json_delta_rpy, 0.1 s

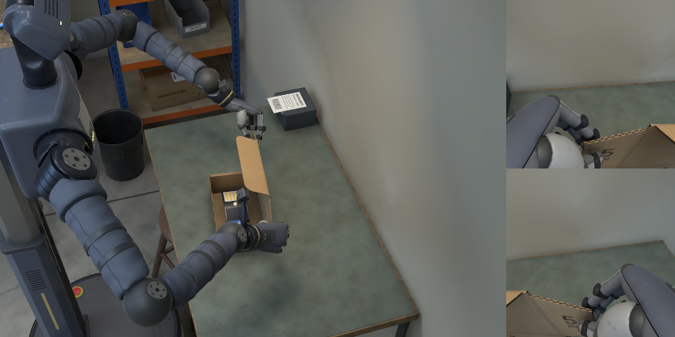R 532 -217 163, 14 66 -74, 95 -30 -8, 0, tips 15 39 124, 23 51 125, 6 54 125, -10 40 62, -21 39 56. L 569 109 163, -1 -68 -74, -99 -8 9, 0, tips 15 -38 124, 23 -51 125, 6 -53 125, -10 -40 62, -21 -39 56. Base. Camera 221 -1229 1543, 17 66 -74, 97 -25 0

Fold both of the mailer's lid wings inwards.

{"right": {"position": {"x": -6.7, "y": 2.4, "z": 0.1}, "rotation": {"roll": 0.8, "pitch": -0.4, "yaw": -3.4}, "ring": {"ring_x": 0.1, "ring_y": 0.0, "ring_z": -1.5}}, "left": {"position": {"x": -6.4, "y": -1.6, "z": -1.0}, "rotation": {"roll": -1.3, "pitch": -0.2, "yaw": 3.4}, "ring": {"ring_x": 0.1, "ring_y": 0.1, "ring_z": -1.7}}}
